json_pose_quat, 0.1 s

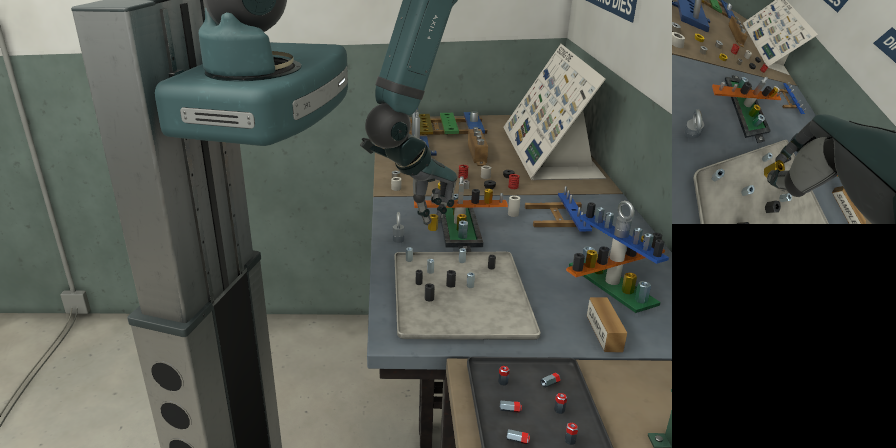R 273 266 123, 0 -1 -100, 66 75 0, 5, tips 15 32 124, 16 59 126, 6 44 64. Base. Camera 507 -787 662, -34 82 -46, 93 36 -4
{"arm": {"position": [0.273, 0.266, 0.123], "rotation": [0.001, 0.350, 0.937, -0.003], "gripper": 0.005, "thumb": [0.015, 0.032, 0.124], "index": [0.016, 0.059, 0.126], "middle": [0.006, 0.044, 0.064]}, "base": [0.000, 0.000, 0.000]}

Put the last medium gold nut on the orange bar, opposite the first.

{"arm": {"position": [0.257, 0.325, 0.122], "rotation": [0.000, 0.289, 0.957, 0.001], "gripper": 0.000, "thumb": [0.016, 0.042, 0.121], "index": [0.018, 0.049, 0.122], "middle": [0.006, 0.044, 0.063]}}
